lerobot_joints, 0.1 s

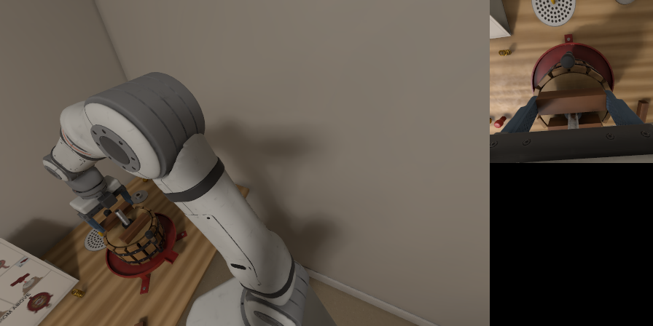R joints -39 24 101 0 55 0, 465 329 248, 0 0 -100, 62 -78 0, 94. Torso joints 508. Base. Camera -3 112 765, 65 -34 -68, -46 -89 0
{"j1.pos": -39.0, "j2.pos": 23.7, "j3.pos": 100.8, "j4.pos": 0.2, "j5.pos": 55.4, "j6.pos": 0.3, "grip.pos": 85, "t1.pos": 508.2, "forward.pos": 0.0, "left.pos": 0.0, "turn_left.pos": 0.0}

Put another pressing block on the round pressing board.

{"j1.pos": -39.0, "j2.pos": 23.8, "j3.pos": 101.1, "j4.pos": 0.2, "j5.pos": 55.0, "j6.pos": 0.3, "grip.pos": 76, "t1.pos": 508.1, "forward.pos": 0.0, "left.pos": 0.0, "turn_left.pos": 0.0}
